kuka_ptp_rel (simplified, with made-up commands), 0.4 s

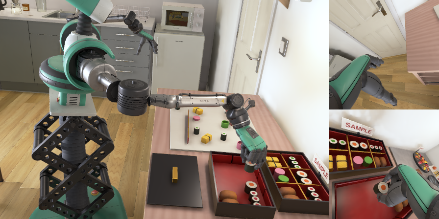R joints 87 76 -84 73 55 -70 67, 525 -635 93, 0 1 -100, 44 -90 -1, 18, tips 15 23 124, 15 69 125, 7 44 68, -10 41 61, -21 40 55. L joints 65 96 -42 132 75 -75 50, 424 338 211, 0 0 -100, -98 -18 0, 96, tips 15 12 123, 21 -106 124, 4 -106 125, -13 -107 122, -28 -104 102. Torso joints 251. Base. Camera -73 -1354 689, 32 85 -43, 95 -32 7

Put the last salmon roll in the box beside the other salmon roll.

R: PTP_REL {A1 -0.08, A2 -0.62, A3 0.18, A4 -1.66, A5 0.16, A6 0.16, A7 -0.65}
R: GRIP(3.8)
L: PTP_REL {A1 -0.02, A2 -0.18, A3 0.02, A4 -0.08, A5 -0.09, A6 -0.12, A7 0.01}
